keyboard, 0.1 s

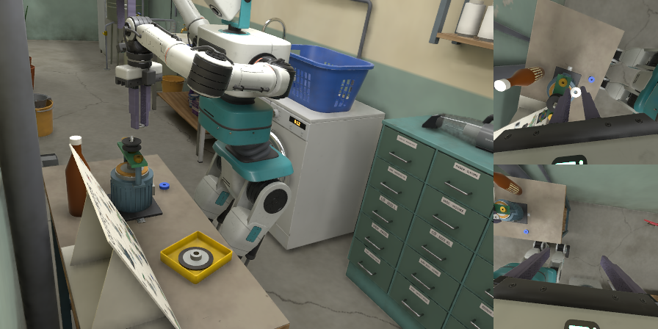R -389 226 1462, 0 100 0, -48 0 88, 128. L -260 429 1110, 0 100 0, 55 0 84, 25. Base. Camera 1432, 5 43 90, 99 -11 0

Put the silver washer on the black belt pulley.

L> a1 r7 s20 q3 x25
